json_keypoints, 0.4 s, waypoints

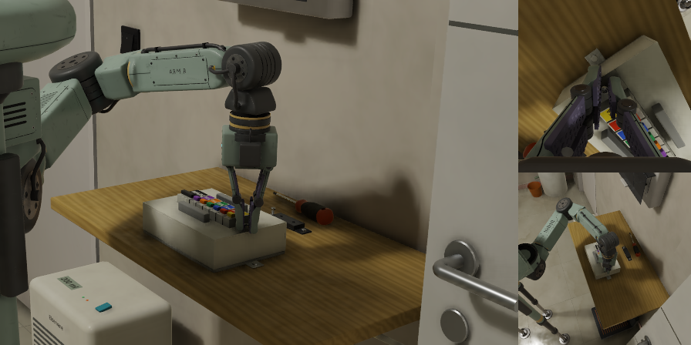R 536 -224 75, 0 0 -100, -56 83 0, 7. Base. Camera -564 -897 543, 82 49 -29, 52 -85 3
{"arm": {"points": [536.5, -224.6, 194.7, 544.0, -235.6, 74.6, 528.8, -213.0, 74.7]}, "base": [0.0, 0.0, 0.000]}

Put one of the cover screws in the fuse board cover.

{"arm": {"points": [535.5, -224.2, 194.7, 547.4, -241.7, 74.6, 523.5, -206.4, 74.7]}, "base": [-0.1, 0.1, 0.000]}
